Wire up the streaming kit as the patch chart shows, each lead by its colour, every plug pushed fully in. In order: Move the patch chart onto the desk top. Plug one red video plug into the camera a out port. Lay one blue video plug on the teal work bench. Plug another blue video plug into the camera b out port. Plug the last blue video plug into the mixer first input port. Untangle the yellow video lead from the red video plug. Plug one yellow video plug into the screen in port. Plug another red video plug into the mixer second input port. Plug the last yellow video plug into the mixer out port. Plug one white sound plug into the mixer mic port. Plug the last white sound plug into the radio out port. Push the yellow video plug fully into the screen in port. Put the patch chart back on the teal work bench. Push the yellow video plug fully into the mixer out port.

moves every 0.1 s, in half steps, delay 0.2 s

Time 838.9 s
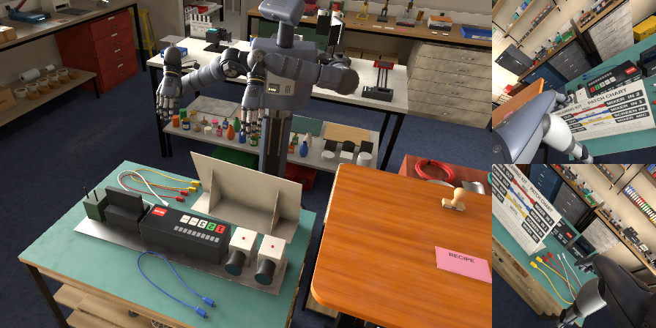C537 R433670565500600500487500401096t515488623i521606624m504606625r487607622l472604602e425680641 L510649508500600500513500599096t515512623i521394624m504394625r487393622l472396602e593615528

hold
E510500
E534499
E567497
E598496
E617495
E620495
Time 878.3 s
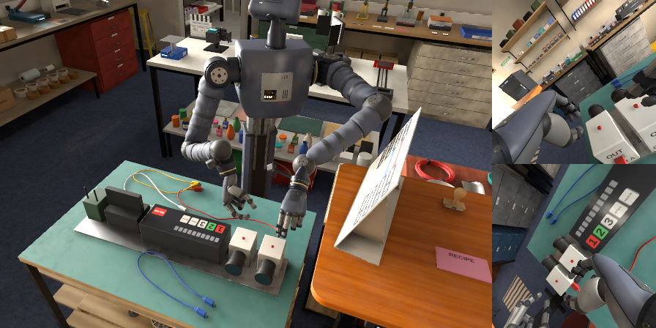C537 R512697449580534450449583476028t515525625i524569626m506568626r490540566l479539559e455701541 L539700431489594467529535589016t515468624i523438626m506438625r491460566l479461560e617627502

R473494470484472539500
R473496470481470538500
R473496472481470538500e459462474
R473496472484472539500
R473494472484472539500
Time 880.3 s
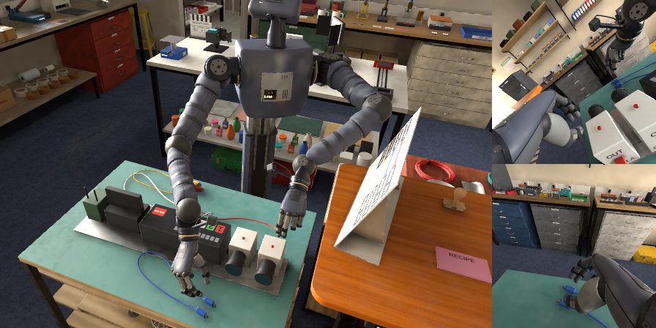C537 R478719390546585474450501414028t515525625i524569626m506568626r490540566l479539559e448674504 L539700431489594467529535589016t515468624i523438626m506438625r491460566l479461560e616627502

R497556488498502501500
R499538498
R500516500
hold
hold
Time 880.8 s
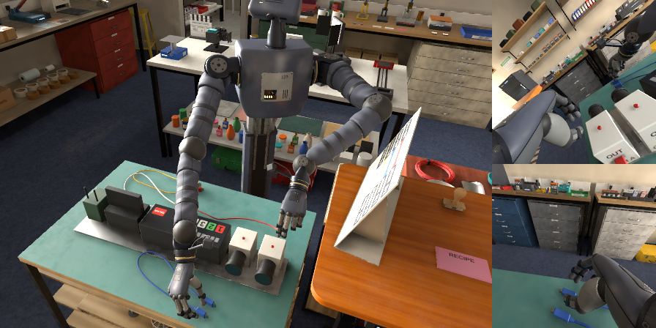C537 R477732385546585473449501414028t515525625i524569626m506568626r490540566l479539559e462670496 L539700431489594467529535589016t515468624i523438626m506438625r491460566l479461560e616627502

hold
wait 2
R501498502
R502498504
hold
hold
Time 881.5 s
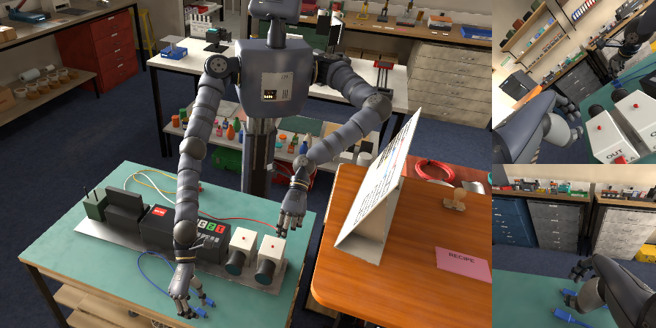C537 R477732385546585473449501414028t515525625i524569626m506568626r490540566l479539559e463670496 L539700431489594467529535589016t515468624i523438626m506438625r491460566l479461560e616627502

hold
R500510504499502498500
R500520511497504499500
R499526509
R499524503
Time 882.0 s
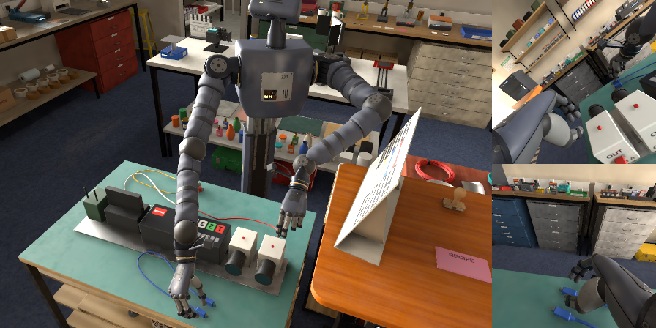C537 R477734385546584472448501415028t515525625i524569626m506568626r490540566l479539559e462670496 L539700431489594467529535589016t515468624i523438626m506438625r491460566l479461560e616627502

R502514499
hold
hold
hold
hold
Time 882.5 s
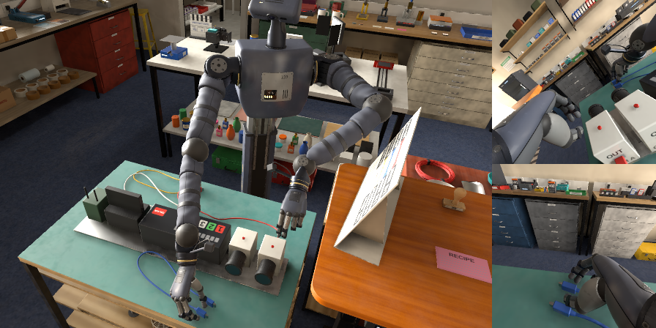C537 R477738386546584471447500415028t515525625i524569626m506568626r490540566l479539559e464671496 L540700431489594467529535589016t515468624i523438626m506438625r491460566l479461560e616627502

hold
Rt500507500i500494500m500494500
hold
Ri500494500m500494500
Rt500506500i500494500m500494500
Rt500506500i500494500m500494500
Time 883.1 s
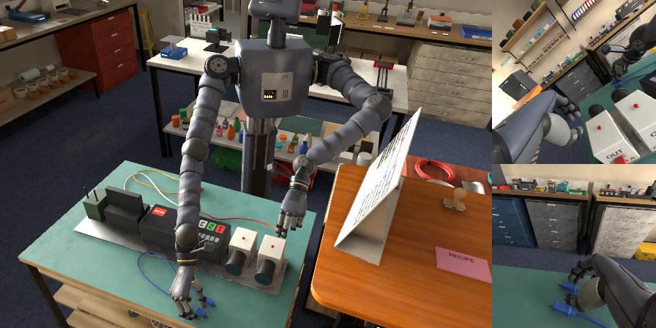C537 R477738386546584471447500415020t515530625i524565626m506564626r490540566l479539559e464671496 L539700431489594467529535589016t515468624i523438626m506438625r491460566l479461560e616627502

Rt500506500i500494500m500494500
Rt500501499i500494499m500499499
Rt501508497i499496498m500496498
Rt502519493i498493497m499492496r500500498l500500498
Rt503529488i498490495m499488494r500500497
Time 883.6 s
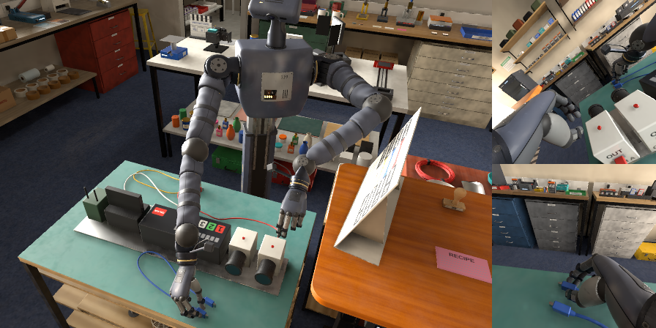C537 R477738386546584471447500415009t515534626i524558626m507558626r490540566l479539559e464671497 L539700431489594467529535589016t515468624i523438626m506438625r491460566l479461560e616627502

Rt504529488i498488495m499487494l501500497
Ri498487495r500500497
R500500500t503527488m499487493r500500497l501500497
hold
Rr500500497l500500498
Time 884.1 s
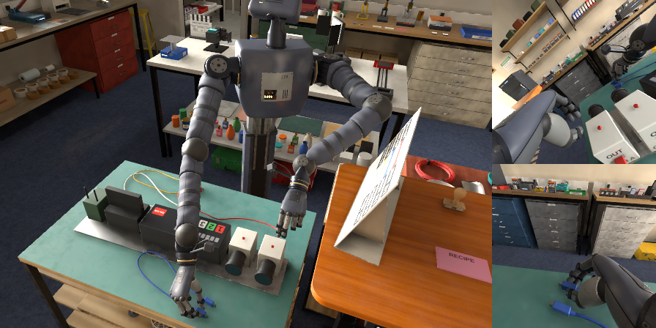C537 R477738386546584471447500415006t515536624i524557625m507558625r490540563l479539557e464671496 L539700431489594467529535589016t515468624i523438626m506438625r491460566l479461560e616627502

Rt503526489r500500497l500500498
hold
hold
Rr499501498l500501498
hold
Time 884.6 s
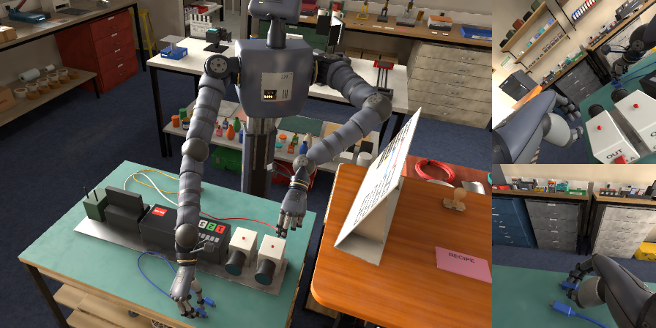C537 R477738386546584471447500415006t515537624i524558625m507558625r491540558l479539553e464671496 L539700431489594467529535589016t515468624i523438626m506438625r491460566l479461560e616627502

R502488504
R503466512
R505442522t504526489r500502499l500501499
R508418529e431512537
R512404534
R513398538
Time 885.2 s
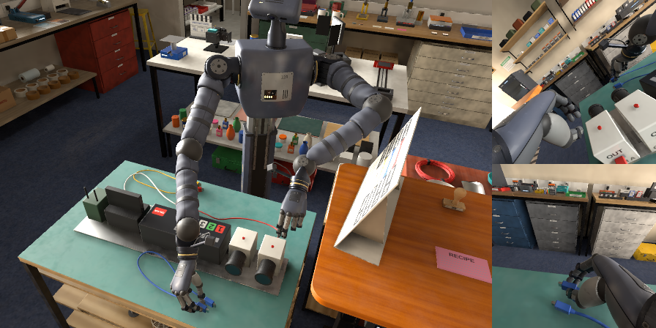C537 R477731388546584471447500415006t515537624i524557625m507558625r490541556l479541551e457675501 L539700431489594467529535589016t515468624i523438626m506438625r491460566l479461560e616627502

R515406548500498500500
R515426563498494501500
R514452581496490502500
R512478599494488502500e431504565
R512496609494484502500
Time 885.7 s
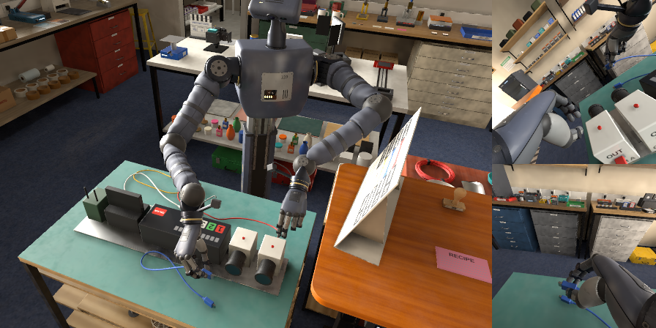C537 R481706401545584470448498415006t515537624i524558625m507558625r490542556l478541551e441675511 L540700431489594467529535589016t515468624i523438626m506438625r491460566l479461560e617627502

R516504614496482502500
R520504613498480501500
R522504612500476500500
R522504612504476498500e442462558
R522504612506474500500
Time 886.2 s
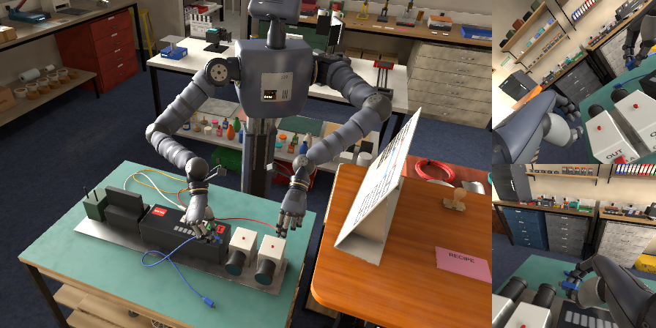C537 R485704430547584473460492409006t515537624i524558625m507558625r490542556l478541551e423675530 L539700431489594467529535589016t515468624i523438626m506438625r491460566l479461560e617627502

R523506609508474499500
R525512609509478496500
R525526604507482497500
R526540600506488498500
R526550595504492498500
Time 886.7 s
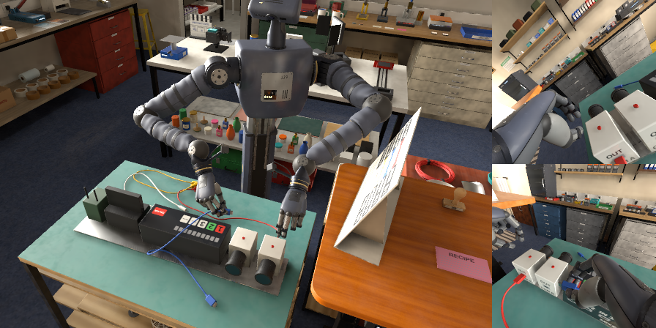C537 R492705461553584487481497402006t515537624i524558625m507558625r490542556l478541551e410664545 L539700431489594467529535589016t515468624i523438626m506438625r491460566l479461560e617627502

R525558593
R527564593e515534567
R526564591
R521564572
R511566543
